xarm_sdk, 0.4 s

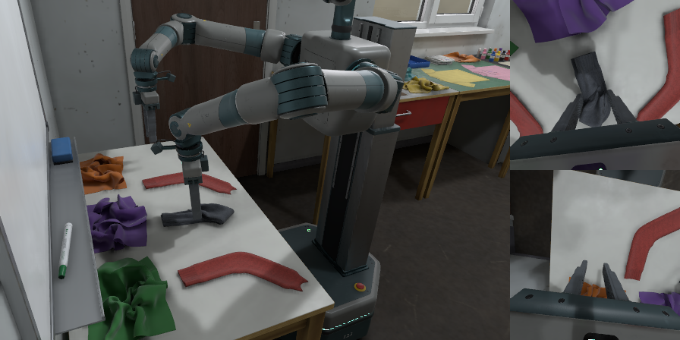R 641 -198 883, 0 0 -100, -1 100 0, 38. L 598 166 812, -7 2 -100, -23 -97 0, 60. Base. Camera 866 1065 1469, -39 -78 -49, -91 42 5
right.set_servo_cartesian([641.4, -197.7, 883.5, 179.8, -0.1, -179.3])
right.set_gripper_position(252)
left.set_servo_cartesian([597.9, 166.3, 812.0, -179.9, 3.9, -13.5])
left.set_gripper_position(398)
base.move(0.0, 0.0, 0.0)

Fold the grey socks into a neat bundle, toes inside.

right.set_servo_cartesian([641.5, -197.7, 883.4, 179.7, -0.1, -179.2])
left.set_servo_cartesian([619.3, 165.7, 833.3, -179.8, 9.9, -10.0])
left.set_gripper_position(517)
base.move(-0.2, -0.1, 0.0)
